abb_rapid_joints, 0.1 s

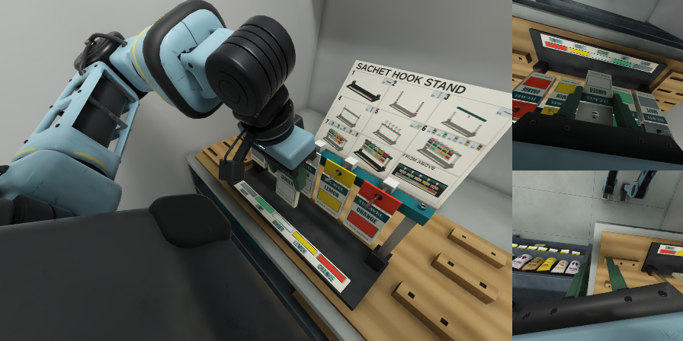R joints 120 38 -61 120 -73 115 -114, 392 -163 1069, 0 0 -100, -34 94 0, 32. L joints 142 64 -86 141 93 -92 77, 390 245 1045, 38 0 -92, 0 100 0, 54. Torso joints 387. Base. Head 51 41. Camera 174 66 1297, 47 58 -66, 78 -63 0
T_ROB_R: MoveAbsJ [119.7,37.8,-60.7,120.2,-73.0,115.0,-113.7], vmax, fine, tool0;
T_ROB_R: g_MoveTo 32.4;
T_ROB_L: MoveAbsJ [141.6,63.7,-86.5,141.0,93.4,-92.5,77.4], vmax, fine, tool0;
T_ROB_L: g_MoveTo 53.8;
Set_torso [386.6];
Set_base [0.0,0.0,0.0];
Set_head [51.3,41.5];

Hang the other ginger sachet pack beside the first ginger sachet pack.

T_ROB_L: MoveAbsJ [141.6,63.7,-86.4,140.6,93.4,-92.5,77.0], vmax, fine, tool0;
T_ROB_L: g_MoveTo 44.0;
Set_base [0.0,-0.3,0.0];
Set_head [51.2,41.5];
